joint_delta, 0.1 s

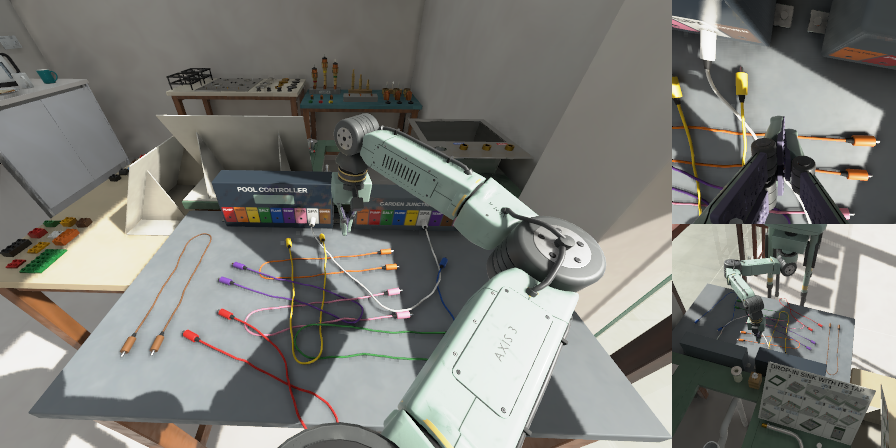R joints 52 101 -80 95 102 -95 36, 759 -13 88, 5 6 -100, 16 -99 -5, 0. Torso joints 595. Base. Camera 242 2 516, 77 2 -63, 2 -100 0

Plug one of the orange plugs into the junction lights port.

R499500500499500500500500 B500500500
